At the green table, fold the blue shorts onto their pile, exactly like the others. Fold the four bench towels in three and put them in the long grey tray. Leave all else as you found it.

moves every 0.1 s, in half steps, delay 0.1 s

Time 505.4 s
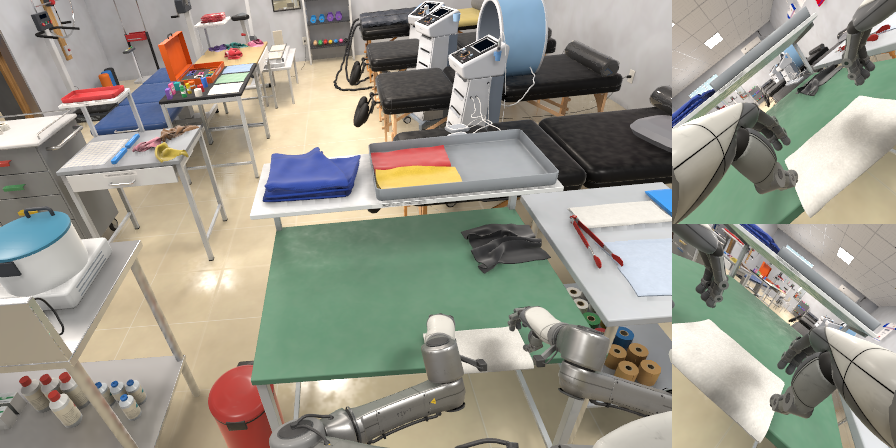C534 R597730439493594533481466592040t514522634i525579635m507579635r489579631e682727374 L547730439506594534483534408040t514477634i525422635m506421635r489421631e464693352

Re536452547
Re524462535
hold
hold
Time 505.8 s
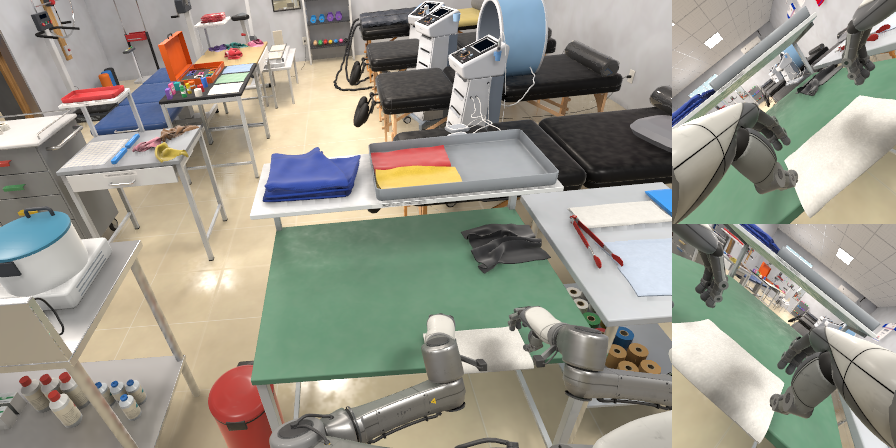C534 R597730439493594533481466592040t514522634i525579635m507579635r489579631e687720381 L548730439506594534483534407040t514477634i525422635m506421635r489421631e464693352

hold
R503500497i500501500r500501500 L501500497t500501500i500499500r500499500
R504504489505500502500t499496500i500504500m500504500r500504500 L501504488506502499500t499504500i500495500m500496500r500496500e498504490
R504508479512500503500t499493500i500508500m500508500r500508500 L505508478512502497500t499507500i500492500m500492500r500492500
R503516468520500504500t498490500i500510500m500510500r500510500 L509516465518502496500t498510500i500490500m500490500r500490500
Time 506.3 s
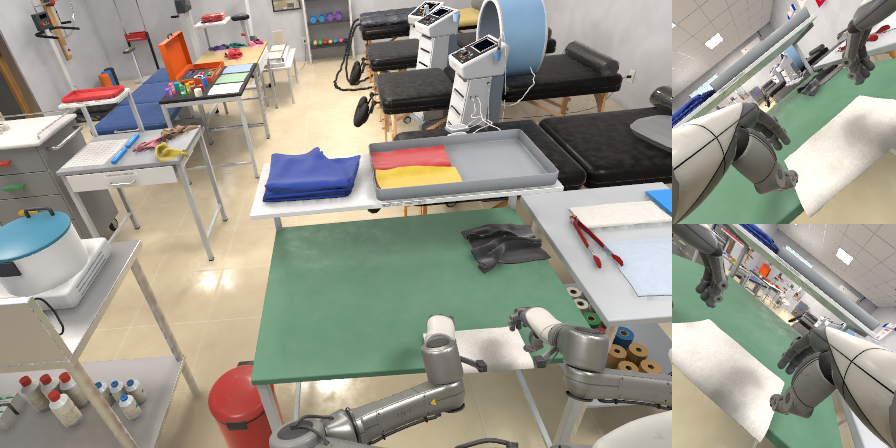C534 R597731438492593535481464591045t514520634i525581635m507581635r489582631e688722378 L547731438507593536483537409045t514480634i525418635m507419635r489418631e463695350

R503520462524498505500t498489500i500510500m500510500r500511500e522524457 L509520461524502496500t498511500i500490500m500490500r500489500
R503526462527498506500i500507500m500507500e523522454 L510526463526502495500i500493500m500493500
R502530464527498506500e523522454 L511530466526502495500
R502532471525498506500 L511532471528502494500
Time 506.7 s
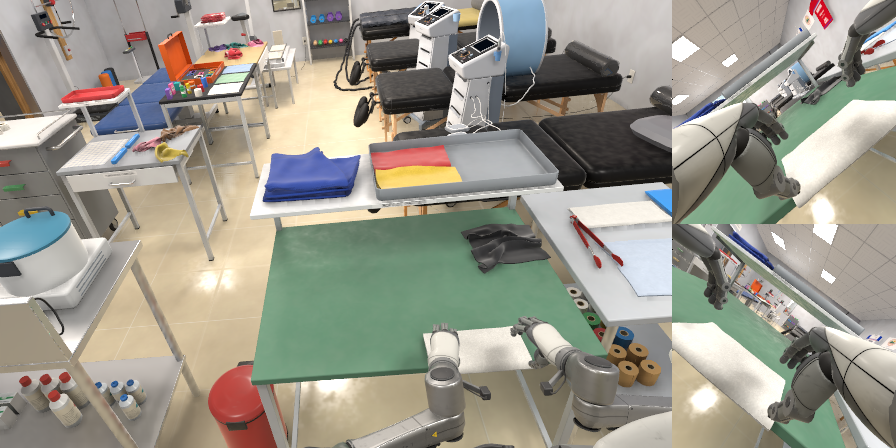C534 R597735431489585551482448583068t512509634i525593635m507593635r489594631e693727369 L549735431510585551483552416068t512491634i525407635m507407635r489406631e465706336

R502532475526498508500 L510532474528502494500
R500534480527498507500 L510534478528502494500e528554435
R500536485527498506500 L511534484526502495500e533550441
R498538490525498506500 L509538491525502493500e536546449
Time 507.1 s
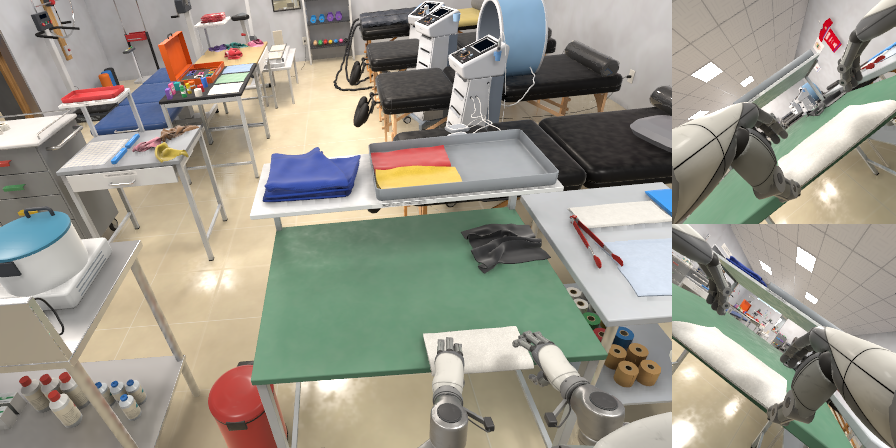C534 R597741427484573566484432571069t512508634i525593635m507594635r489594631e695731360 L551741427514573567485568429069t512492634i525406635m507406635r489406631e471718322

R498540496525496506500 L509540496524502494500
R496544500522496505500 L509544500524502494500
R494544505522498505500 L509546505522502495500
R493538510520498506500e486502508 L508540508520502496500
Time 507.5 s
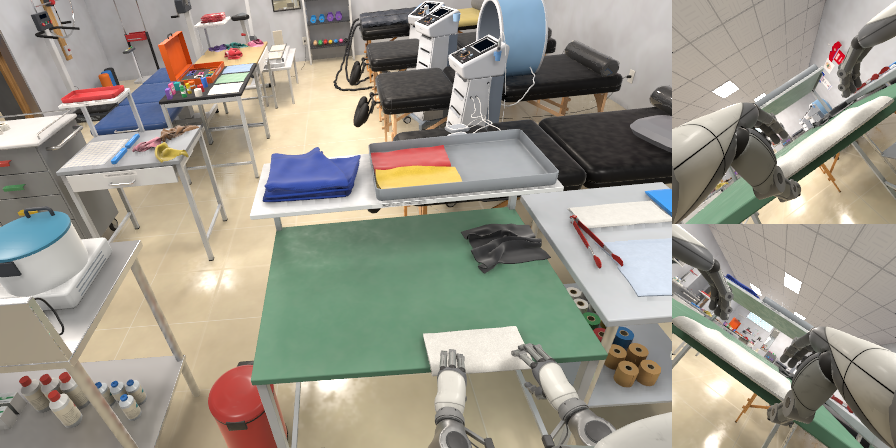C534 R596750427481560578485420558069t512508634i525593635m507594635r489594631e694733357 L553749427517560578487580442069t512492634i525406635m507406635r489406631e477725317

R496530511515498504500 L505528511516504497500
R498520516508498503500 L503520516
R501512522 L501512522502502499500
R500506524 L500506524
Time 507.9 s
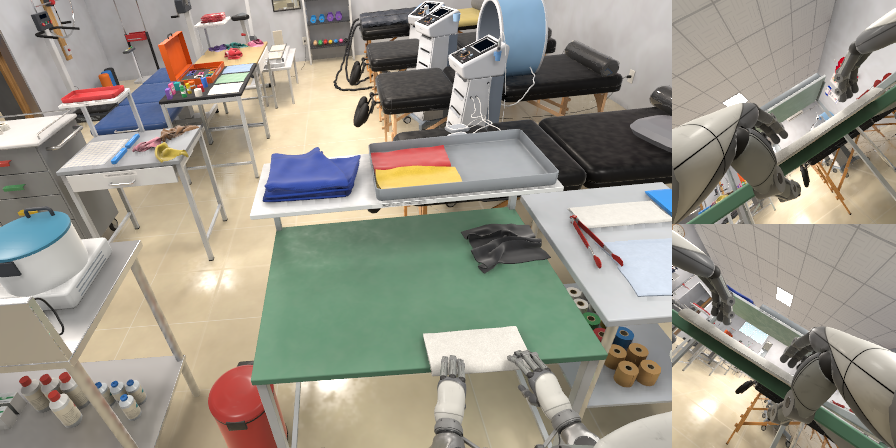C534 R595756430478551583487414550069t512508634i525593635m507594635r489594631e692733360 L554755430520552583488586450069t512492634i525406635m507406635r489406631e479725322

R500504524 L501502526
R500502524 L500502524
R501498522 L501498522
R500496520 L500498520
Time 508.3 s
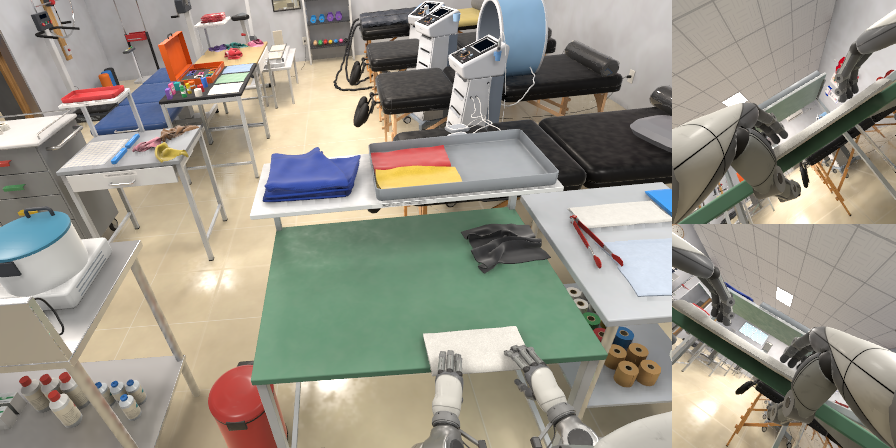C534 R594757436478552583487414550069t512508634i525593635m507594635r489594631e691732362 L554756436520552583488586450069t512492634i525406635m507406635r489406631e480726326

R500496520 L499498518
R500498515 L500496515
R500498511 L500496511
L500496504
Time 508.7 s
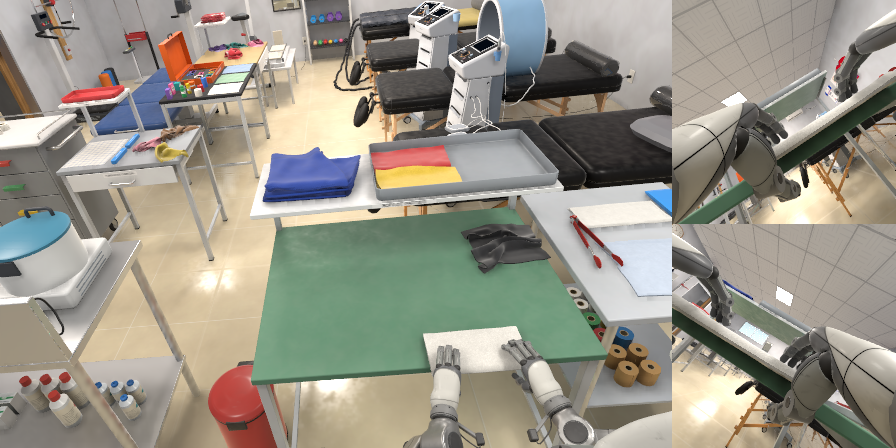C534 R594757440478552583487414550069t512508634i525593635m507594635r489594631e690731364 L554756440520552583488586450069t512492634i525406635m507406635r489406631e481725329

hold
hold
hold
R501496497t500502500i500498500m500498500r500498500 L501498497t500498500i500502500m500502500r500502500
Rt501505500i500495500m500495500r500495500 L500496496t501495500i500505500m500505500r500505500
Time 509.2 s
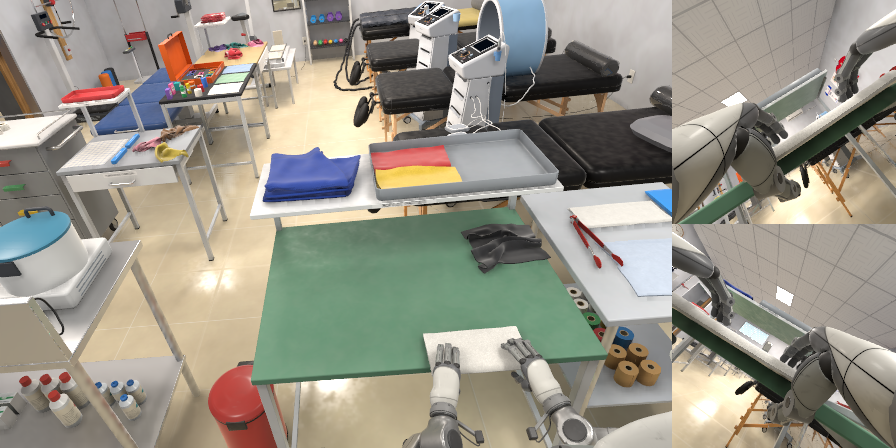C534 R594756440478552583487414550069t512508634i525593635m507594635r489594631e690731364 L553756440520552583488586450069t512492634i525407635m507406635r489406631e481725329

R502494495t501505500i500495500 L500494496i500505500r500505500
R502494495t501504500i500495500m500495500r500495500 L500494496t501496500i500505500m500505500r500505500
R502494495t501504500i500495500m500495500r500495500 L500494496t501496500i500505500m500505500r500505500
R502494495t501504500i500495500m500495500r500495500 L500494496t501496500i500505500m500505500r500505500
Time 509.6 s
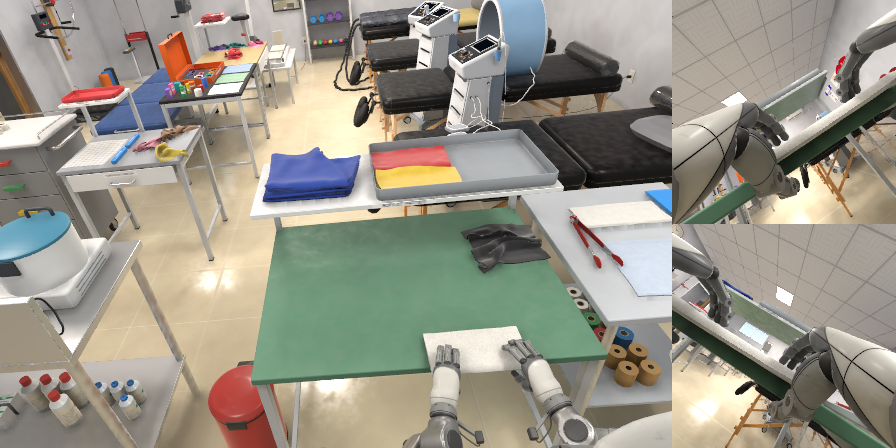C534 R594755440478552583487414550058t512514634i525587635m507587635r489588631e691731364 L553755439520552583488586450058t512487634i525413635m507413635r489412631e480725328

R502494495t501504500i500495500m500495500r500495500 L500494496t501496500i500505500m500505500r500505500
R502496495t501504500i500495500m500495500r500495500 L500494496t501496500i500505500m500505500r500505500
R502496495t501504500i500495500m500495500r500495500 L500494496t501496500i500505500m500504500r500505500
R502494495t501504500i500495500m500495500r500495500 L500494496t501496500i500505500m500504500r500505500
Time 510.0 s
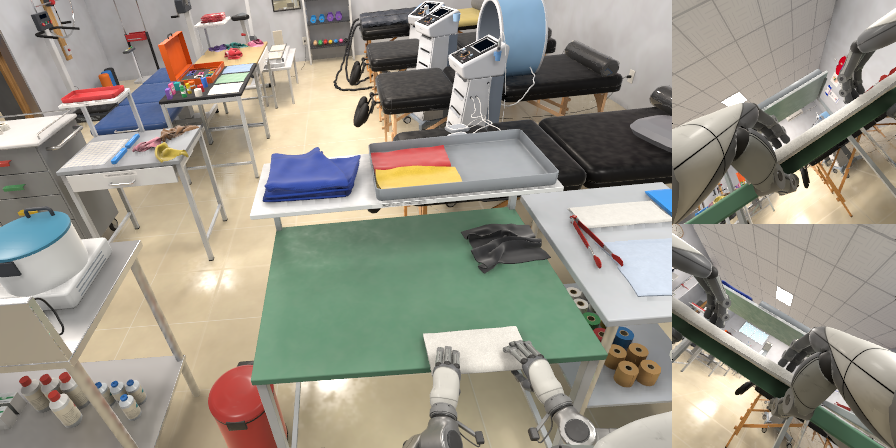C534 R594755439478552583487414550046t513519634i525580635m507581635r489581632e691731363 L553755439520552583488586450046t513482634i525419635m506419635r489419631e480725327

R503494497t501504500i500495500m500495500r500495500 L500494496t501496500i500505500m500504500r500505500
R503494497t501504500i500495500m500495500r500495500 L499494494t501496500i500505500m500504500r500505500
R502494495t501504500i500495500m500495500r500495500 L501494493t501496500i500505500m500504500r500505500
R502494495t501504500i500495500m500495500r500495500 L502494495t501496500i500505500m500504500r500505500
